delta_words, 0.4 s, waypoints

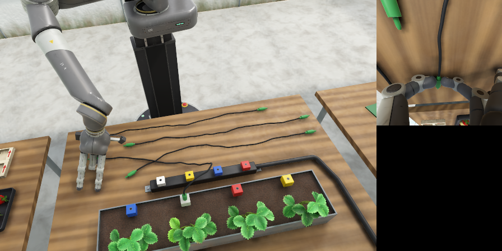R -398 796 490, -30 95 -6, 5 -5 -100, 8, tips 0 -18 157, 30 124 157, 0 13 160, -30 124 158. Base. Camera 1621, -4 78 63, 100 5 0

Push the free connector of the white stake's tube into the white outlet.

R right 1 up 6 tipaway 0 close 8t500520488i500489508m500470479r500487510 B500500500
